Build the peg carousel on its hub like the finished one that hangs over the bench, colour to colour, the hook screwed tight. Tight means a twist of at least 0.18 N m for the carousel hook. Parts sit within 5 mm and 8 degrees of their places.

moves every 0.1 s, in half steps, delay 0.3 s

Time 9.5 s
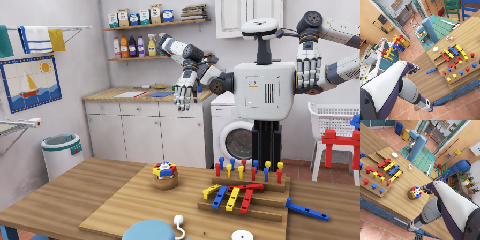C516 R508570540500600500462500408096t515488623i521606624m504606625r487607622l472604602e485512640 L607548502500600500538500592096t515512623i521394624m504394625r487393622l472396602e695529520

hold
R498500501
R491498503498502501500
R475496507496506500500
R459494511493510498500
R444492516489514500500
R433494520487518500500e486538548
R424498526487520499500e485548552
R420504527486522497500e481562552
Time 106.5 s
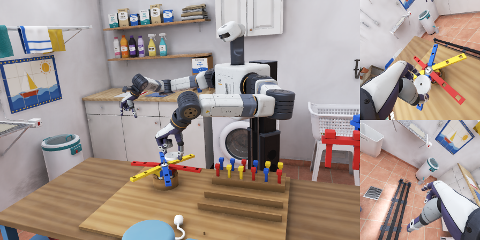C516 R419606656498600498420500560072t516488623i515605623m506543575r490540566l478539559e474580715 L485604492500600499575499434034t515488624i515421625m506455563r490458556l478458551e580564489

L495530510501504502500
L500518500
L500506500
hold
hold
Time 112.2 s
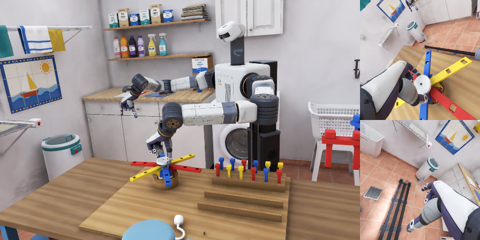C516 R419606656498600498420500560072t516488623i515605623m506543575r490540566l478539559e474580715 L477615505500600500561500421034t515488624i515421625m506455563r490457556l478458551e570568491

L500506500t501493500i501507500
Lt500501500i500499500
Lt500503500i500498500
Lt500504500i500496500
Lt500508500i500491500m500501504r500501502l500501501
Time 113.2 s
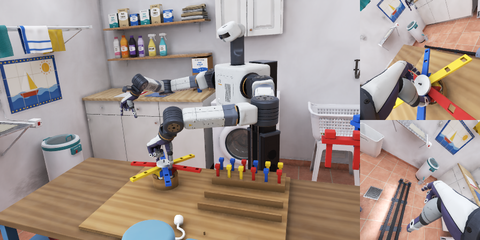C516 R419606656498600498420500560072t516488623i515605623m506543575r490540566l478539559e474580715 L477618505499600500561501421047t515496624i515411625m506457568r490458559l478460554e571569491

L500486500r500500502l500500502
L500466500m500500501r500500502l500500501
L509446484502494499500
L523436464504486500500
L540442434507476502500
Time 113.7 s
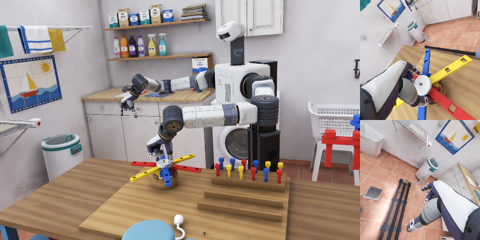C516 R419606656498600498420500560072t516488623i515605623m506543575r490540566l478539559e474580715 L477617505499600500561501421047t515496624i515410625m506456574r490460565l479461559e570569491

L557458411510468503500e565488487
L554474414510470503500e560492491
L539486439507476502500e541496496
L519494470e521500499
L506498487500494500500e508498499
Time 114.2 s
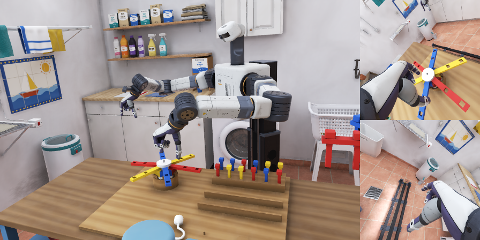C516 R419606656498600497420500560072t516488623i515605623m506543575r490540566l478539559e474580715 L487602490497600505575506434047t515496624i515410625m506456574r490460566l478461559e580565489

L499500498
hold
hold
B500500499
B497503490
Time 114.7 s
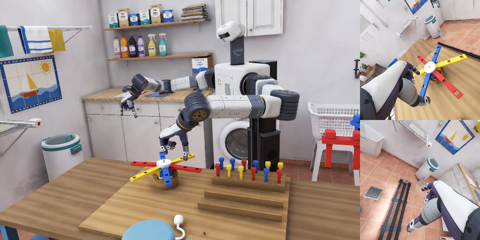C516 R419606656498600497420500560072t516488623i515605623m506543575r490540566l478539559e474580715 L490601485496600507580508441047t515496624i515410625m506456574r490460566l478461559e586565488

B493507473
B488511455
B485514443
B484514440
B484512443
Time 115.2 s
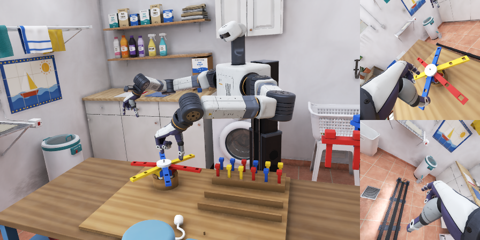C516 R423606663498600498423500564072t516488623i515605623m506543575r490540566l478539559e478580718 L485601489497600508577508436047t515496624i515410625m506456574r490460566l478461559e583565488

B487509455
B492506472
hold
hold
hold
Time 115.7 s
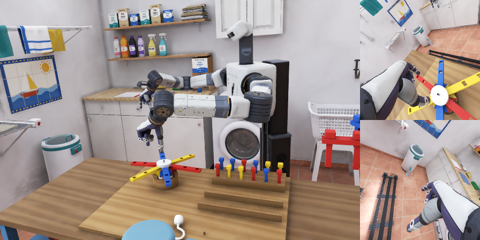C516 R441606690497600498437500577072t516488623i515605623m506543575r490540566l478539559e508580735 L469601507498600508564507423047t515496624i515410625m506456574r490460566l478461559e563565488

hold
hold
hold
hold
hold
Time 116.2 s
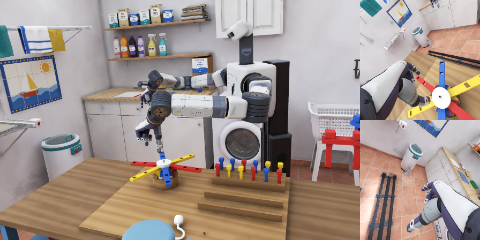C516 R442606692498600498438500578072t516488623i515605623m506543575r490540566l478539559e510580735 L468601509498600508562507422047t515496624i515410625m506456574r490460566l478461559e562565488

hold
hold
hold
L505504485502496499500t500497500i500502500
L511510466504488500500t500488500i500512500
L521518435507478502500t500488500
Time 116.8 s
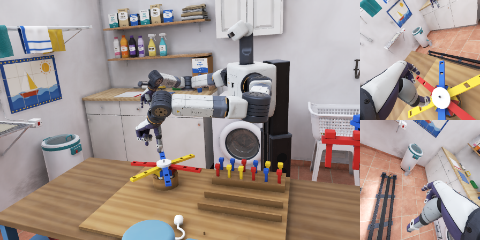C516 R443606692498600498438500578072t516488623i515605623m506543575r490540566l478539559e510580735 L468601509498600508562507422047t515496624i515410625m506456574r490460566l478461559e562565488

L528524409510470503500t500489500i500511500
L534530385510462503500t500492500
L539532379510460505500t500498500i500505500
L540534377512460504500t500498500i500504500
L541534374513458506500t500501500
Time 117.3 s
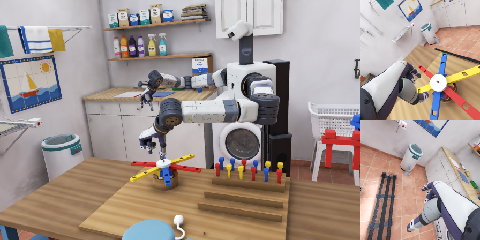C516 R443606692498600498438500578072t516488623i515605623m506543575r490540566l478539559e510580735 L473605494495599513575512435028t515483624i515424626m506456574r490460566l478461559e568566486

L540534377511458507500t501493499i501508499m500500499r500500499l500500499
R499500498 L541536379509458507500t500497500i500504500m499500500r500500499l501500500
L539534381507460508500t500499500i500499500m500500501r500500501e515504499
L535534393507464508500m500500501r500500501l500500501e502500499
L525538418505472507500e489508500
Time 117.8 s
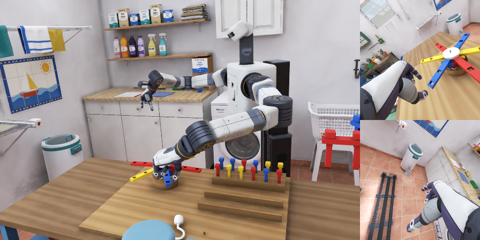C516 R443606692498600498438500578072t516488623i515605623m506543575r490540566l478539559e510580736 L483614462484597520592522468019t515478624i515431625m506456573r490460566l478461559e580569484

L517544447503482503500
L508542476500490500500
L502530493
L500516500
L500506500
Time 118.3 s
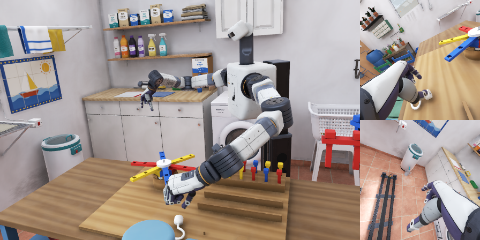C516 R443606692498600498438500578072t516488623i515605623m506543575r490540566l478539559e510580735 L490624440474595520596528494021t515478624i515429625m506457574r490460566l478461560e579571485

hold
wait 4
L501500502
hold
hold
hold
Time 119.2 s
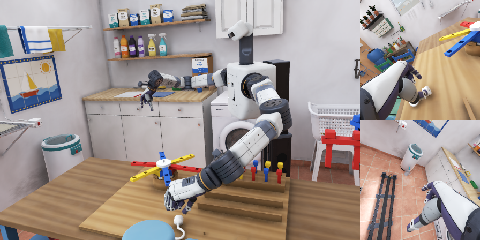C516 R443606692498600498438500578072t516488623i515605623m506543575r490540566l478539559e510580735 L490627440474595519596527494021t515478624i515429625m506457574r490460566l478461560e578572485

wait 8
L500508500501500502500
L501518497
L501530497e493522505
L499536498t500495500i500505500e489528504
L500536500
L500526500t500495500i500505500
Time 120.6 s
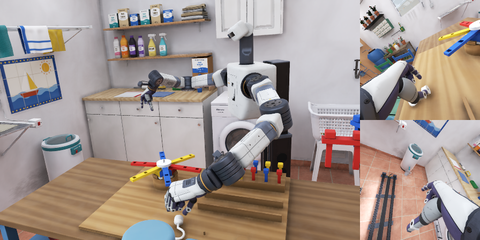C516 R443606692498600498438500578072t516488623i515605623m506543575r490540566l478539559e510580735 L490629440473595519596528494021t515478624i515429625m506457574r490460566l478461560e578573485

Lt500496500i500505500
L500504500t500496500i500501500
Lt500496499i500506498m500500499r500500499l501500499
Lt501490497i502512496m500500497r500500497l501500497
Lt501485495i503518494
